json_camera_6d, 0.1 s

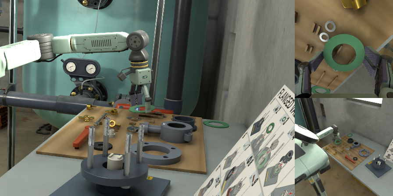R -19 33 1476, 6 96 26, -41 -21 89, 95. Base. Camera 376, 8 -98 -20
{"arm": {"position": [-0.019, 0.033, 1.476], "rotation": [-0.909, 0.160, -0.384, -0.412, -0.214, 0.886], "gripper": 0.095}, "base": [0.000, 0.000, 0.000]}

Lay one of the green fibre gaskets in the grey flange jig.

{"arm": {"position": [-0.020, 0.022, 1.427], "rotation": [-0.885, 0.158, -0.438, -0.463, -0.202, 0.863], "gripper": 0.092}, "base": [0.000, 0.000, 0.000]}
